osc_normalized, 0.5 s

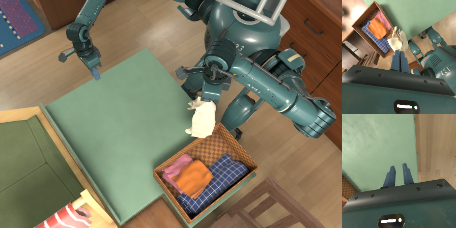R 518 -261 81, 0 26 -97, -1 -97 -26, 20. L 356 172 381, -1 0 -100, -74 -68 1, 2. Base. Camera 734 437 1212, -28 -31 -91, -79 61 4

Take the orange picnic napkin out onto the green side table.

[0.000, 0.000, 0.000, 0.000, 0.000, 0.000, 0.64, 0.073, -0.326, -0.020, -0.005, -0.013, -0.457, 1.00, 0.000, 0.000, 0.000]
